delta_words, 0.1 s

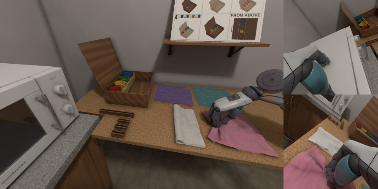R 366 401 391, 0 100 3, -98 -1 20, 0, tips 22 50 151, 30 63 153, 6 63 153. L -486 112 152, 0 100 0, 20 0 -98, 119, tips 21 14 152, 30 -130 154, 6 -130 154. Base. Head -12 31. Camera 1325, 0 52 85, 100 0 0

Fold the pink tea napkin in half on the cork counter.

R right 2 up 9 tipleft 1 open 1t501508497i500494498m500497499 L right 0 B500500500 E500500
